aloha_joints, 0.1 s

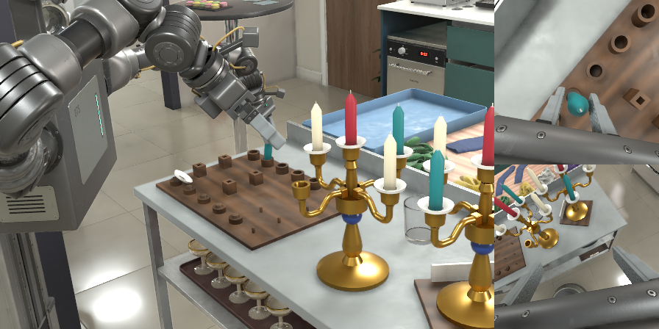R joints 145 55 -104 122 -69 17 144, 497 -277 525, 55 30 -78, 39 -92 -8, 110. L joints 89 69 -120 44 -50 28 -129, 478 762 117, 28 -3 -96, -43 -90 -9, 38. Torso joints 929. Camera 541 -1300 889, -6 92 -39, 100 4 -7
[1.546, 1.204, -2.095, 0.774, -0.876, 0.487, -2.255, 0.35, 2.529, 0.961, -1.824, 2.137, -1.201, 0.294, 2.521, 1.00, 0.929]

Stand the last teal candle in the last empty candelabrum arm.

[1.546, 1.204, -2.095, 0.775, -0.876, 0.487, -2.255, 0.00, 2.529, 0.961, -1.823, 2.137, -1.201, 0.294, 2.521, 1.00, 0.929]
